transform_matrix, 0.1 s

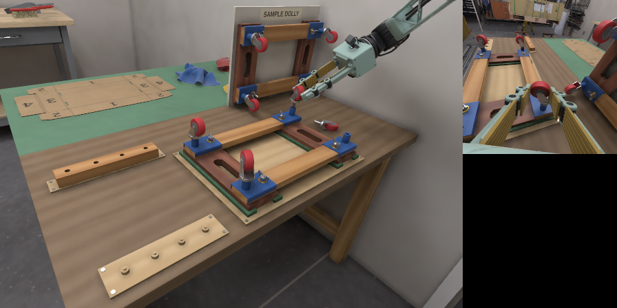R 943 -398 955, 31 76 -57, 93 -38 0, 47. Base. Camera 358 417 1297, 64 -55 -54, -62 -78 7
matrix: 0.214 0.925 0.313 0.943 0.531 -0.379 0.757 -0.398 0.820 0.004 -0.573 0.955; gripper: 0.047
base: 0.000 0.000 0.000

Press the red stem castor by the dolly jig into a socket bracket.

matrix: 0.216 0.925 0.311 0.942 0.527 -0.379 0.760 -0.398 0.822 0.000 -0.570 0.952; gripper: 0.038
